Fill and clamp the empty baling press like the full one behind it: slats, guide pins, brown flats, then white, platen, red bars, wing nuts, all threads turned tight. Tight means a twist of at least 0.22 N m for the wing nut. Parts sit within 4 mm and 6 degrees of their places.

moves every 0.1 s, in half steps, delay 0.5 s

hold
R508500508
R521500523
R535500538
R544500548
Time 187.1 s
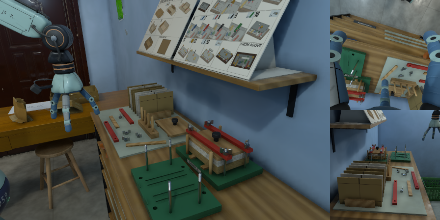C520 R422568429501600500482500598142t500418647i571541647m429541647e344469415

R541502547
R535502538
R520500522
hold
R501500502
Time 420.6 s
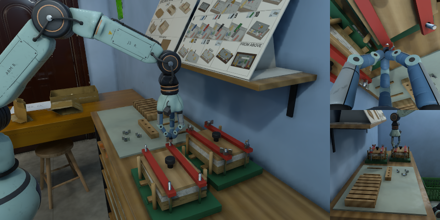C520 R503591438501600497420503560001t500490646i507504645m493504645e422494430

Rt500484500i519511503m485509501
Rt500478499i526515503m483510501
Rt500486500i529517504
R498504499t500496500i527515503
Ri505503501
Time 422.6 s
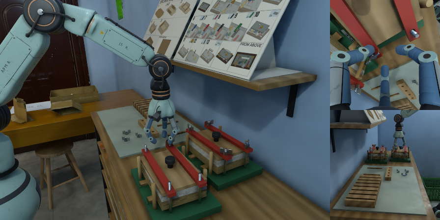C520 R492593437500600500424500565047t500467647i527515646m474515646e416489429

R544500509500510500500
R543502491500512500500
R533502475500512500500
R519502464500512500500t500497501
R500502461499512498500
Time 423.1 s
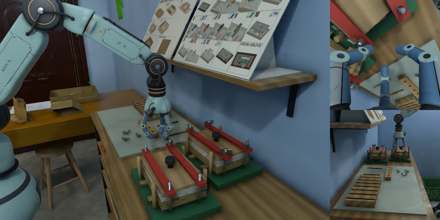C520 R494593446500600500432500573045t500470646i527515646m474515646e418491432

R482502465499512498500t500494502
R468500480500512500500
R460500496500512500500t500496501
R462500514500512500500
R473500530500512500500
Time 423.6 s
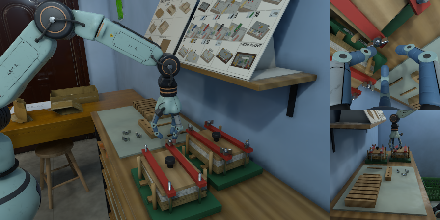C520 R501593441500600500439500580043t500473645i527515646m474515646e422494430

R490500540501512502500t500503499
R507500544501512502500t500504499
R526500536500512500500t500505499
R539500523500512500500t500506499
R542502503500510500500
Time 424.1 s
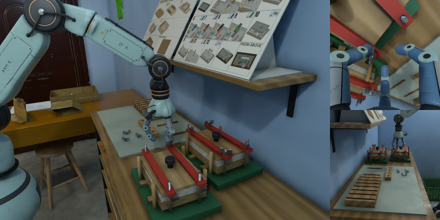C520 R492593440501600500450500586049t500464648i527515646m474515646e417489430

R542502487500510500500
R530502471500512500500
R514502461500512500500
R496502460500512500500t500497501
R481502466499512498500t500495501
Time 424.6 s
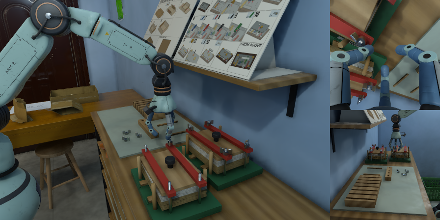C520 R498593448500600500459500591045t500470646i527515646m474515646e422495433

R466500482500512500500t500494501
R460500498500512500500t500494501
R465500518500512500500
R476500533500512500500
R494500541500512500500t500502500
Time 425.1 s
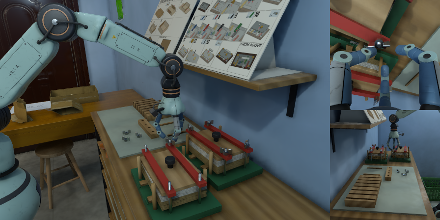C520 R502593440500600500470500595043t500473646i527515646m474515646e423495430

R513500540500512500500t500504499
R529502532500512500500t500505499
R541502520500512500500t500506499
R546500500500510500500t500506499
R540500481500510500500
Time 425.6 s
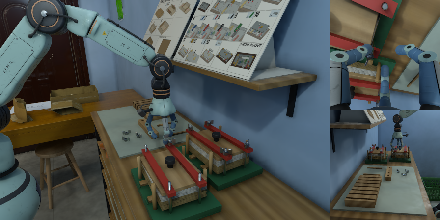C520 R495593444500600500482500598049t500464648i527515646m474515646e419491432

R526502466502512499500
R512502460502512499500
R494502462500510500500t500497501
R477502469500510500500t500495501
R465500485500512500500t500494502
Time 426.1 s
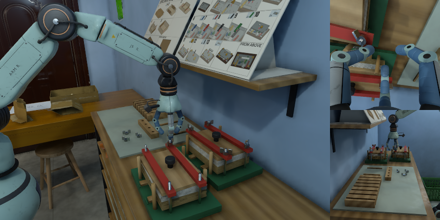C520 R504594447500600499493501600044t500472646i527515646m474515646e425498433

R461500502500512500500t500494502
R466500521500512500500t500495501
R478500535500512500500
R498500540498512501500
R515502540500512500500t500503499
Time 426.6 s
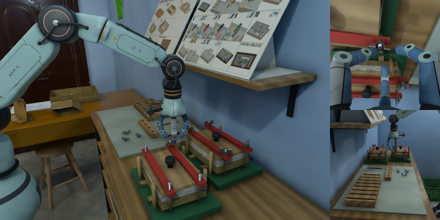C520 R502594439500600500504500600044t500471646i527515646m474515646e423495429

R532502529500512500500t500505499
R543500513500512500500t500506499
R544500494500512500500t500507499
R539502477500512500500t500505499
R525502462502512499500
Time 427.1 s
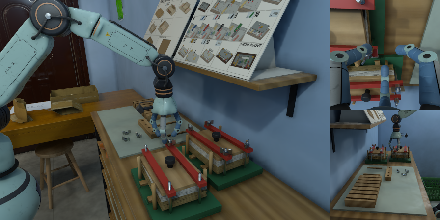C520 R499594447500600500515500599050t500463648i527515646m474515646e421494433

R507500457502510499500
R488500462500510500500
R474502472500512500500t500496501
R464502489500512500500t500495501
R460500504500512500500t500494502
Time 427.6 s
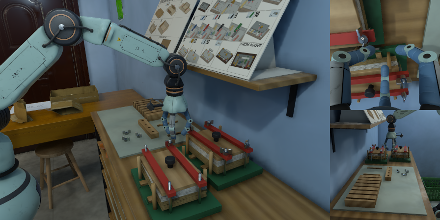C520 R508594445500600500526500597044t500472646i527515646m474515646e428501432

R469500523500512500500t500494501
R480500534498512501500t500497501
R490500525
R497500511t500502500
Rt500503499
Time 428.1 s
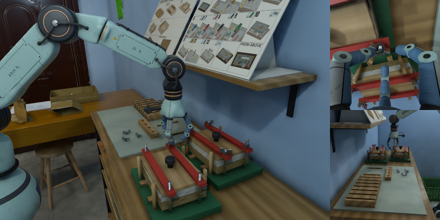C520 R502594439500600500537500593045t500470646i527515646m474515646e423495429

Rt500504499
R501496502t500503499i495498500m505497500
R495480505502498499500i490495500m510494500
R487464512500494500500i490494500m510494500
R467478540500486500500i490494500m509495500
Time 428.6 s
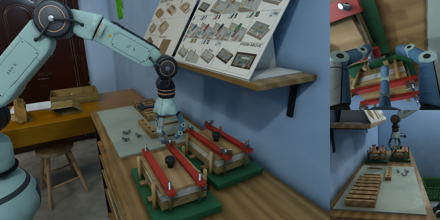C520 R499594443500600499542501591049t500465648i527515646m474515646e422494431

R450506569501478502500t500511497i491495495m509495495
R443518581499474502500t500524491i479488486m522488485
R441522582499474502500t500509500i499499501m501500501
R439522582501472502500t500505503
R441524582500472500500t500499502i498500501m502500501
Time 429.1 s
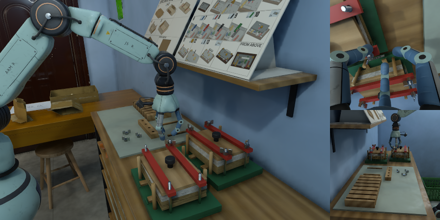C520 R495590447500600500537500593032t500467647i517510647m483509647e418491433

R443524581500474500500t500517491i478488484m522488484
R443524581502474501500t500502499i498499499m502499499
R443524581502472501500t500507498i490496495m509496495
R441524580500472500500t500496505i508507505m491507505
R441524582502472499500t500497502i502502502m498502502
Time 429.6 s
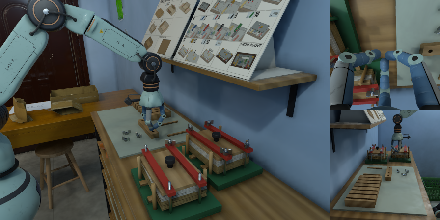C520 R481595468499600499515501599013t500482646i511506645m489506645e411489442

R443524581502474501500t500496503i507505504m493505504
R443526579502474501500
R446524577502474499500
R455518564502478499500
R467514546502484499500
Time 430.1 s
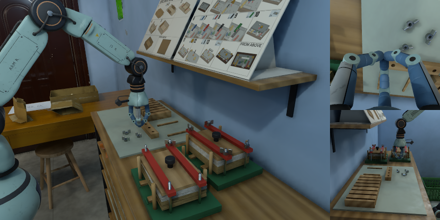C520 R464602493500600499486501599007t500487645i509505645m491505645e407490451

R483508523
hold
hold
hold
R502514499500498500500
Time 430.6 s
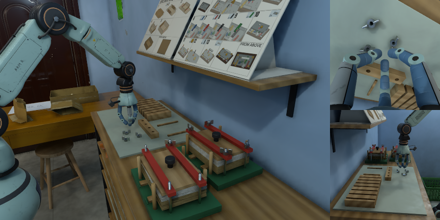C520 R451608511500600500466500594014t500485647i513507647m487507647e403493460

R504530501500496500500
R504536501500496500500
R504534501
R501530498500498500500
R500526500
